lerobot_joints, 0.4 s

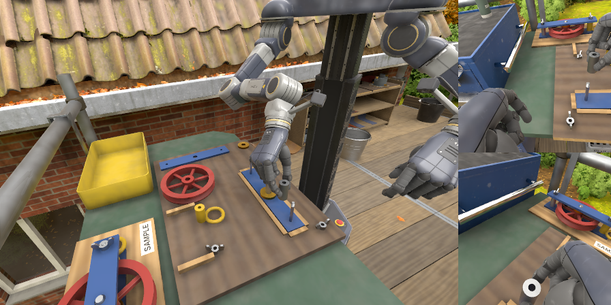R joints -1 57 -63 75 21 -70 82, 577 123 932, 6 42 -91, 99 -15 0, 7, tips 15 31 124, 17 62 125, 6 45 63, -10 43 56, -22 42 51. L joints 90 56 -79 105 76 -67 13, 454 303 952, -2 -43 -90, -100 2 1, 36, tips 15 -12 112, 15 -82 113, 6 -44 74, -10 -40 66, -21 -39 60. Torso joints 585. Base. Camera 929 291 1266, -62 -58 -52, -66 75 -5
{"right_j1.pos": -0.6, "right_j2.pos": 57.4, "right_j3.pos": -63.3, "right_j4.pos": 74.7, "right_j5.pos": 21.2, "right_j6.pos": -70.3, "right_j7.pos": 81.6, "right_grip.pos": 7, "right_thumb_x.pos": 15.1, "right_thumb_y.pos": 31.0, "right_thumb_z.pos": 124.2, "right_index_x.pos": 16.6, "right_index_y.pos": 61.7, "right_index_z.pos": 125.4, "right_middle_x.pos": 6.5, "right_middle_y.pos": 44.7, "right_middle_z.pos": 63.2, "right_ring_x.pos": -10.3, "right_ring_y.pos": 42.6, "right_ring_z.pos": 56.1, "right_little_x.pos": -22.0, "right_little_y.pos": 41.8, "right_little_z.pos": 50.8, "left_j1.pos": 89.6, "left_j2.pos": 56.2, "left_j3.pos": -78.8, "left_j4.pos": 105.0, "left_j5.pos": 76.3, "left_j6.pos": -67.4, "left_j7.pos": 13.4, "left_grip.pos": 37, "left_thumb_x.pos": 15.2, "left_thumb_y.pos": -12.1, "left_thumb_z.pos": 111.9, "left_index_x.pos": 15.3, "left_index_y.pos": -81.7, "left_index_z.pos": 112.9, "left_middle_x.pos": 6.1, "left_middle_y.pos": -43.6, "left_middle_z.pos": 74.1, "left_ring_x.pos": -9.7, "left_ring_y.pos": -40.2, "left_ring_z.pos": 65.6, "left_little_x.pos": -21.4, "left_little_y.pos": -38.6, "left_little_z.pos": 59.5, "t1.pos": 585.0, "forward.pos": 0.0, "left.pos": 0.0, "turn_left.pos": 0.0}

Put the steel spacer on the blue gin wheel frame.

{"right_j1.pos": -3.0, "right_j2.pos": 56.5, "right_j3.pos": -64.2, "right_j4.pos": 74.4, "right_j5.pos": 20.2, "right_j6.pos": -69.5, "right_j7.pos": 82.6, "right_grip.pos": 0, "right_thumb_x.pos": 19.1, "right_thumb_y.pos": 46.0, "right_thumb_z.pos": 119.2, "right_index_x.pos": 18.4, "right_index_y.pos": 46.5, "right_index_z.pos": 120.2, "right_middle_x.pos": 6.5, "right_middle_y.pos": 44.7, "right_middle_z.pos": 63.2, "right_ring_x.pos": -10.6, "right_ring_y.pos": 42.1, "right_ring_z.pos": 56.1, "right_little_x.pos": -21.6, "right_little_y.pos": 41.8, "right_little_z.pos": 50.7, "left_j1.pos": 89.7, "left_j2.pos": 56.1, "left_j3.pos": -78.9, "left_j4.pos": 105.0, "left_j5.pos": 76.2, "left_j6.pos": -67.4, "left_j7.pos": 13.4, "left_grip.pos": 37, "left_thumb_x.pos": 14.5, "left_thumb_y.pos": -12.3, "left_thumb_z.pos": 112.1, "left_index_x.pos": 14.6, "left_index_y.pos": -81.4, "left_index_z.pos": 112.9, "left_middle_x.pos": 6.1, "left_middle_y.pos": -43.6, "left_middle_z.pos": 74.0, "left_ring_x.pos": -9.7, "left_ring_y.pos": -40.2, "left_ring_z.pos": 65.4, "left_little_x.pos": -20.6, "left_little_y.pos": -38.8, "left_little_z.pos": 60.0, "t1.pos": 586.0, "forward.pos": -0.1, "left.pos": 0.1, "turn_left.pos": 0.0}
